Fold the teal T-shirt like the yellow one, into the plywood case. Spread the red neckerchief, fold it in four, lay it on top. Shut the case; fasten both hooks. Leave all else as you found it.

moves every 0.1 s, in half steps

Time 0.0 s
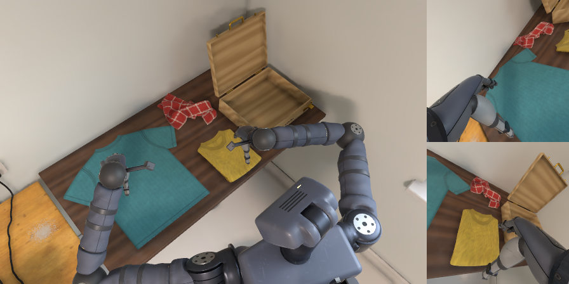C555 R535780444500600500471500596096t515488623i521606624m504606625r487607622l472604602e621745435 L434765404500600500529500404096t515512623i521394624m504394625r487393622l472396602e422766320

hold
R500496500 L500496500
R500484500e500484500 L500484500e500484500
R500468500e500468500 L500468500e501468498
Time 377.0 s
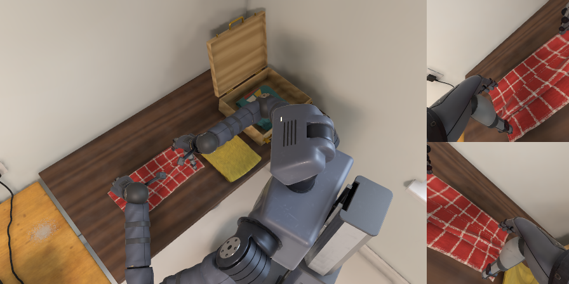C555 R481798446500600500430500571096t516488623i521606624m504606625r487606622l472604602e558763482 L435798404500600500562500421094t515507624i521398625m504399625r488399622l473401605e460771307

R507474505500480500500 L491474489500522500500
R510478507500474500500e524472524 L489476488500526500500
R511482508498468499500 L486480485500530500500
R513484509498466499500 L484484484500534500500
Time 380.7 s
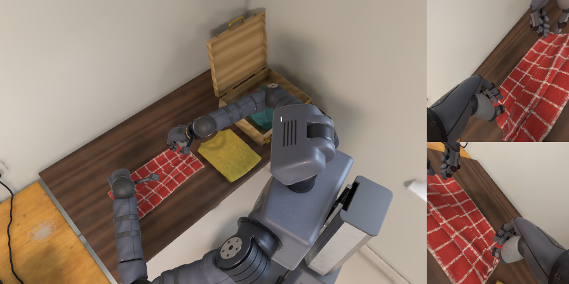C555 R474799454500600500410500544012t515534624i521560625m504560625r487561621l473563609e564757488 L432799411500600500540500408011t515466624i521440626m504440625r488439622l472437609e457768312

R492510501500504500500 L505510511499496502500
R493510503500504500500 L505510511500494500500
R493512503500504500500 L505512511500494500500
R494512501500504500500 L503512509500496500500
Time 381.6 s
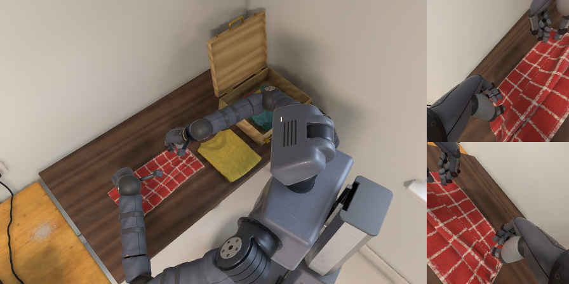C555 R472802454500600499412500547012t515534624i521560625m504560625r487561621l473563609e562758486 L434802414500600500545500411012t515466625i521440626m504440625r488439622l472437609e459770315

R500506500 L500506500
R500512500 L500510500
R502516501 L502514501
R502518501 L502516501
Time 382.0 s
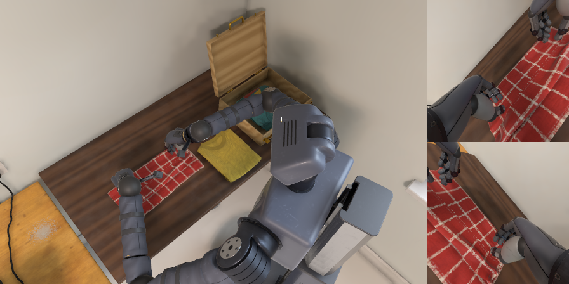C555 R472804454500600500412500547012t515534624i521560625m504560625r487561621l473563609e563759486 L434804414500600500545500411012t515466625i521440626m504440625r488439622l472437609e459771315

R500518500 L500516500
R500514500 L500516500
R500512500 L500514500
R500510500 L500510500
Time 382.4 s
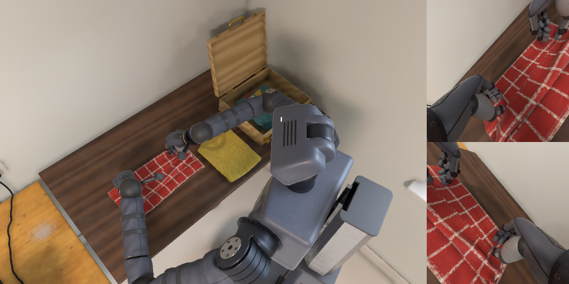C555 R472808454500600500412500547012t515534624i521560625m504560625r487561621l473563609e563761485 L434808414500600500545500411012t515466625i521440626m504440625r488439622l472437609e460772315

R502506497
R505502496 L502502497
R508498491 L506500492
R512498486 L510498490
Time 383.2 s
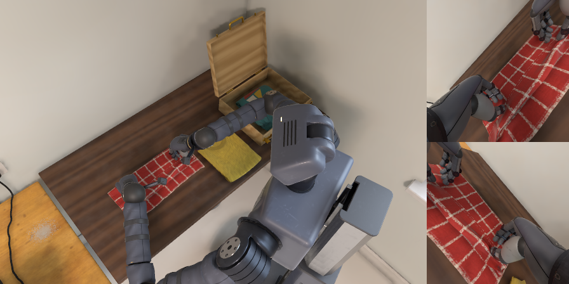C555 R476809449500600500412500547012t515534624i521560625m504560625r487561621l473563609e565763485 L437808410500600500545500411012t515466625i521440626m504440625r488439622l472437609e462773310

R514500483 L516500484
R513498485 L513500485
R513500485 L512500486
R512500486 L511500488
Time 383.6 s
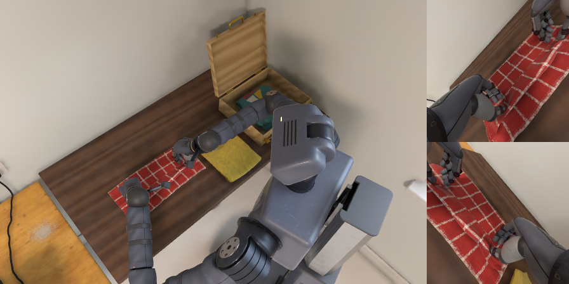C555 R480808446500600500412500548012t515534624i521560625m504560625r487561621l473563609e566763485 L441808407500600500545500411012t515466625i521440626m504440625r488439622l472437609e463773307

R512500486 L511500488
R512500486 L511500488e499494484
R511500488 L511500488
R511500488 L511498491
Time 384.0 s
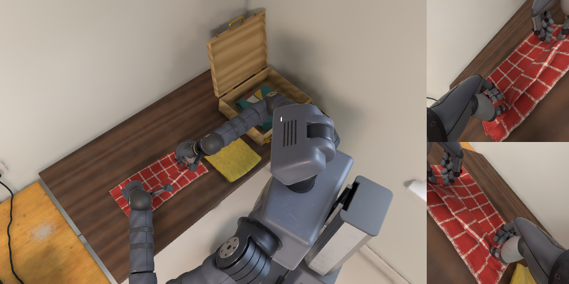C555 R482808443500600500412500548012t515534624i521560625m504560625r487561621l473563609e566764484 L443808404500600500545500411012t515466625i521440626m504440625r488439622l472437609e463772304

R510500490 L508500491
R508500491 L508500491
R508500491 L507500493
R507500493 L506500495
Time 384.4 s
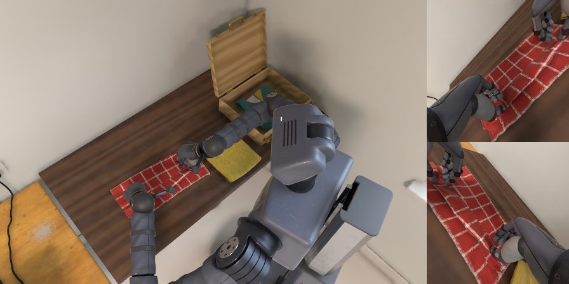C555 R484808441500600499412500547012t515534624i521560625m504560625r487561621l473563609e567764484 L445808403500600500545500411012t515466625i521440626m504440625r488439622l472437609e463772302

R503500495
R501500498
hold
hold
R498500503 L498500503
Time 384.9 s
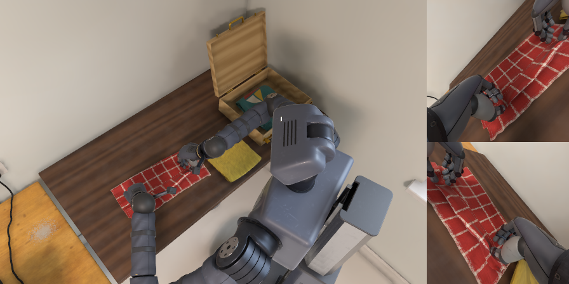C555 R485808440500600499412500547012t515534624i521560625m504560625r487561621l473563609e567765484 L445808402500600500545500411012t515466625i521440626m504440625r488439622l472437609e464772301

R497500505 L495500507
R495498507 L493500510
R495498507 L490500510
R494498505 L492500509
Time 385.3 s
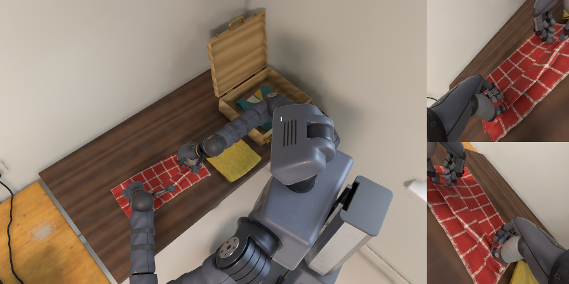C555 R484808441500600499412500547012t515534624i521560625m504560625r487561621l473563609e567764484 L444808404500600500545500411012t515466625i521440626m504440625r488439622l472437609e463772303

R495498504 L492500509
R497498505 L492500509
R498498503 L494498508
R499496502 L495496507500502500500
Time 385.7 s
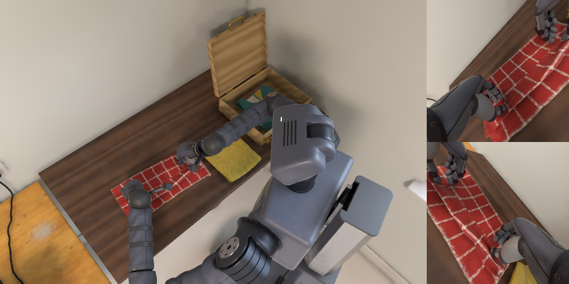C555 R483808442500600500412500547012t515534624i521560625m504560625r487561621l473563609e566764484 L442808406500600500545500411012t515466625i521440626m504440625r488439622l472437609e462772305

R500494500502498501500 L495494504
R500486500502496501500 L496488502500506500500
R502480501500492500500 L497480500500510500500
R502476501500490500500 L496476499502512501500
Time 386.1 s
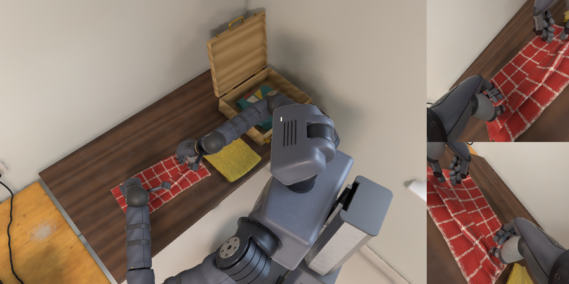C555 R483805443500600500410500545012t515534624i521560625m504560625r487561621l473563609e567763485 L441806407500600500541500409012t515466625i521440626m504440625r488439622l472437609e461771306

R502478501500490500500 L496476499502514501500
R502486501500492500500 L498484499
hold
hold
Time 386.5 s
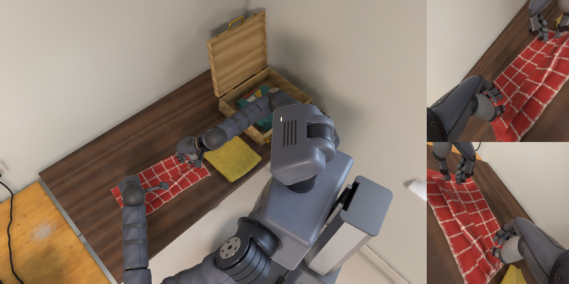C555 R483802443500600500408500539012t515534624i521560625m504560625r487561621l473563609e567761486 L441802407500600501535501406012t515466625i521440626m504440625r488439622l472437609e460769306

hold
R503494500500494500500t500491500i500508500m500509500r500509500l500509500 L500496497498508499500t500508500i500493500m500492501r500493500l500493500
R506490499500486500500t500486500i500513500m500513500r500510500l500513500 L499490494498518499500t500513500i500487500m500487501r500487500l500487500
R508488499500482500500t500488500r500511500l500510500 L500488490500524500500t500512500m500489500r500490500l501490500
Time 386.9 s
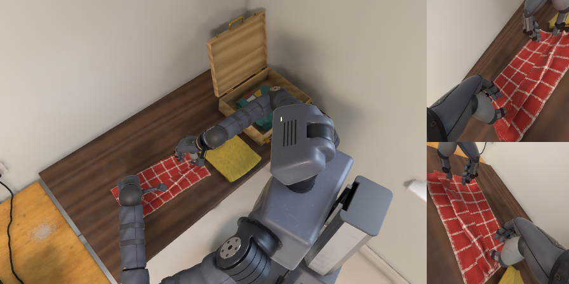C555 R484801443500600500406500533031t515524624i521569625m504570625r487569621l472572609e568759487 L440801406500600500526500404029t515475625i521431626m504430626r488430622l472428610e459768305

R513488495500480500500l500506500e516478516 L500488486502526501500r500493500l500493500
R518488491500476500500 L501488481500530500500
R521490490500472500500 L502488477500532500500m500499500l500499500
R522490489500470500500r500501500 L504490476501534498500
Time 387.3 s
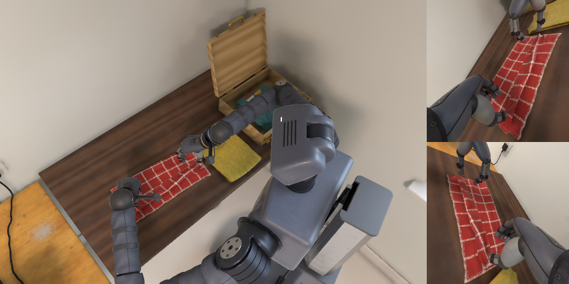C555 R488798441500600500401500514038t515520624i521573625m504573625r487573622l472576609e573755490 L441798401500600500503500400038t515479625i521427626m504427625r488426622l472424610e457764301

R525490488500470500500 L504490476500536500500
R526492487500470500500 L505490475500538500500
R525494486500470500500 L505492475498538499500
R522496486498470499500 L504494476500536500500
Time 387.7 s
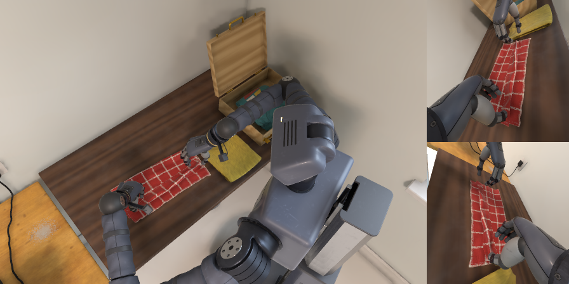C555 R493797438500600501400500491038t515520624i521573625m504573625r487574622l472576609e578751493 L442797396500600500475500403038t515480625i521427626m504427625r488426622l473424609e456761299

R521496488498472499500 L504496481500534500500
R517496490500474500500 L504498483500532500500
R512498489500474500500 L506498487500530500500
R510500492500476500500 L504500491498526499500
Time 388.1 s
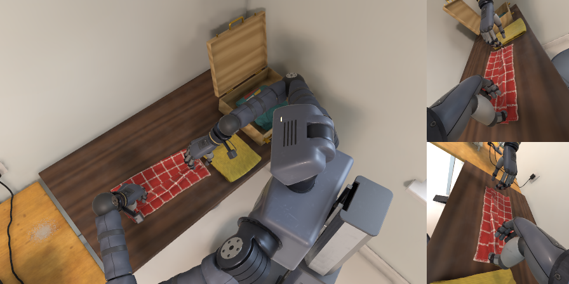C555 R497796435499600501404500471038t515520624i521573625m504573625r487574622l472576609e582748494 L443796392500600500453500412038t515480625i521427626m504427625r488426622l473424609e455760299

R507502493500478500500 L505502493498524499500
R505502493500480500500 L505502496500524500500
R505504493500482500500 L505502496500522500500
R506506495498482499500 L502506497500520500500
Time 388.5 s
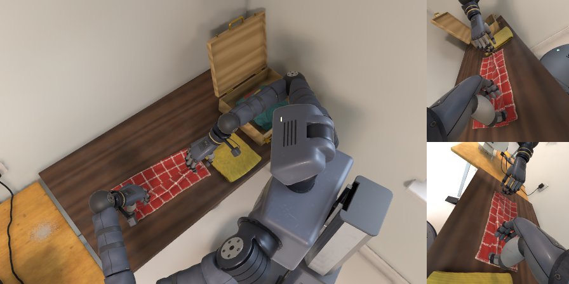C555 R498797434499600501410500456038t515520624i521573625m504573625r487574622l472576609e582747495 L444797391500600500438500422038t515480625i521427626m504427625r488426622l473424609e454760302

R505506496500482497500 L502508497500518500500
R502506497500484500500 L504508498499516502500
R503506495500486500500 L504506498499516502500
R505508496500488500500 L502506497500516500500
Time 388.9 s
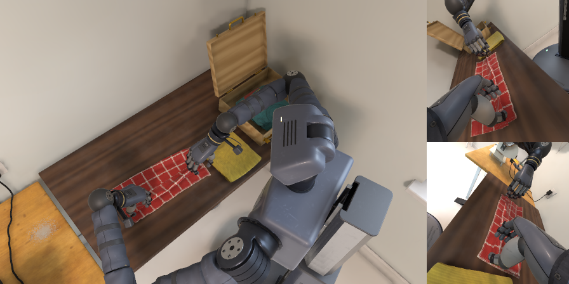C555 R499798433500600500416500446038t515520624i521573625m504573625r487574622l472576609e582746495 L445798391499600500428500430038t515480625i521427626m504427625r488426622l473424609e454760304

R502508497500488500500 L501506498500512500500
R501508498500488500500 L501506498498510499500
R501506498500490500500 L500506500500510500500
Re496492502 L500504500500506500500
